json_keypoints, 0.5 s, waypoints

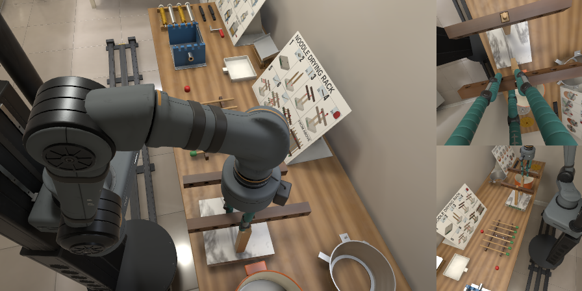R 445 -77 285, 0 1 -100, 75 66 0, 36. Base. Camera 384 -323 900, 1 58 -82, 100 4 3
{"arm": {"points": [445.5, -78.5, 404.6, 424.3, -95.7, 284.5, 466.2, -59.1, 284.7]}, "base": [0.0, 0.0, 0.000]}

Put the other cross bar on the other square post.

{"arm": {"points": [445.8, -78.0, 398.6, 437.6, -84.0, 278.6, 452.8, -70.7, 278.6]}, "base": [-0.1, 0.0, 0.000]}
